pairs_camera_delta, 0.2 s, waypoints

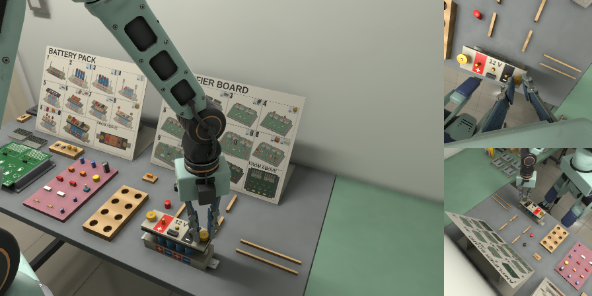R -39 177 717, -2 81 59, 97 -13 20, 20. Base. Camera 675, 2 -80 -59

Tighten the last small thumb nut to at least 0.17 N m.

position x=+0 y=+1 z=-2 rotation rx=-1.0 ry=+22.5 rz=+16.6 grip=-10 | base forward=+0 left=+0 turn_left=+0.0
